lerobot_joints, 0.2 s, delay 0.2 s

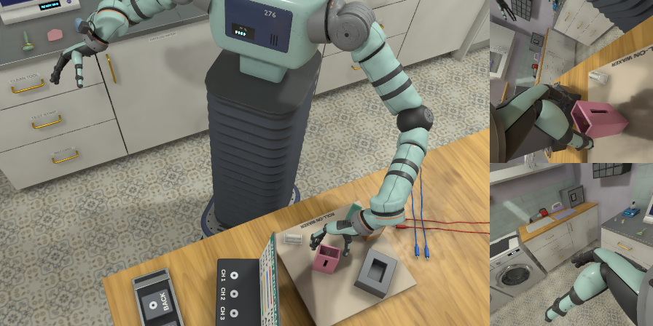R joints 17 56 3 140 134 159 -107, 404 -388 1259, 81 10 -58, -8 -96 -28, 81, tips 13 -10 103, 18 89 104, 3 90 105. L joints 11 53 -11 85 110 -74 -73, 444 376 988, 38 5 -93, -12 99 0, 69, tips 13 1 105, 17 -80 107, 4 -82 105. Torso joints 436. Base. Camera 986 329 2040, -55 -21 -81, -38 92 2
{"right_j1.pos": 16.7, "right_j2.pos": 56.1, "right_j3.pos": 3.0, "right_j4.pos": 140.0, "right_j5.pos": 133.7, "right_j6.pos": 159.1, "right_j7.pos": -106.7, "right_grip.pos": 100, "right_thumb_x.pos": 12.6, "right_thumb_y.pos": -10.3, "right_thumb_z.pos": 103.3, "right_index_x.pos": 17.8, "right_index_y.pos": 89.0, "right_index_z.pos": 104.3, "right_middle_x.pos": 3.4, "right_middle_y.pos": 89.6, "right_middle_z.pos": 105.3, "left_j1.pos": 11.3, "left_j2.pos": 52.7, "left_j3.pos": -11.5, "left_j4.pos": 85.1, "left_j5.pos": 109.8, "left_j6.pos": -74.4, "left_j7.pos": -72.5, "left_grip.pos": 85, "left_thumb_x.pos": 12.5, "left_thumb_y.pos": 0.5, "left_thumb_z.pos": 104.7, "left_index_x.pos": 17.4, "left_index_y.pos": -79.6, "left_index_z.pos": 106.9, "left_middle_x.pos": 3.8, "left_middle_y.pos": -82.1, "left_middle_z.pos": 105.4, "t1.pos": 436.4, "forward.pos": 0.0, "left.pos": 0.0, "turn_left.pos": 0.0}

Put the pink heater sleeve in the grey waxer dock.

{"right_j1.pos": 16.7, "right_j2.pos": 56.1, "right_j3.pos": 3.0, "right_j4.pos": 140.0, "right_j5.pos": 133.7, "right_j6.pos": 159.2, "right_j7.pos": -106.7, "right_grip.pos": 100, "right_thumb_x.pos": 12.6, "right_thumb_y.pos": -10.3, "right_thumb_z.pos": 103.3, "right_index_x.pos": 17.8, "right_index_y.pos": 89.0, "right_index_z.pos": 104.3, "right_middle_x.pos": 3.4, "right_middle_y.pos": 89.6, "right_middle_z.pos": 105.3, "left_j1.pos": 11.4, "left_j2.pos": 50.4, "left_j3.pos": -11.9, "left_j4.pos": 81.8, "left_j5.pos": 108.9, "left_j6.pos": -73.6, "left_j7.pos": -75.9, "left_grip.pos": 77, "left_thumb_x.pos": 12.5, "left_thumb_y.pos": -6.0, "left_thumb_z.pos": 104.6, "left_index_x.pos": 17.3, "left_index_y.pos": -87.3, "left_index_z.pos": 105.0, "left_middle_x.pos": 3.8, "left_middle_y.pos": -74.5, "left_middle_z.pos": 105.3, "t1.pos": 436.4, "forward.pos": 0.0, "left.pos": 0.0, "turn_left.pos": 0.0}
